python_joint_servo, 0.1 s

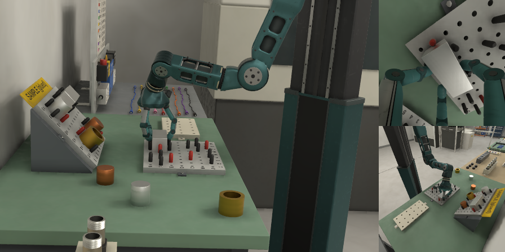R joints 47 12 88 -31 -79 -127, 311 -323 55, -3 6 -100, 18 98 6, 52, tips 0 -27 149, 40 23 153, -25 14 150. Torso joints 811. Base. Camera 1347 939 499, -67 -71 -24, -74 67 6
arm.servo_j([0.821, 0.207, 1.535, -0.533, -1.381, -2.222])
arm.gripper.move(0.052)
arm.move_thumb(0.000, -0.027, 0.149)
arm.move_index(0.040, 0.023, 0.153)
arm.move_middle(-0.025, 0.014, 0.150)
torso.move(0.811)
base.move(0.000, 0.000, 0.000)

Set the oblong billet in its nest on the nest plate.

arm.servo_j([0.823, 0.212, 1.526, -0.532, -1.376, -2.222])
arm.gripper.move(0.071)
arm.move_thumb(0.000, -0.047, 0.153)
arm.move_index(0.033, 0.019, 0.152)
arm.move_middle(-0.040, 0.023, 0.153)
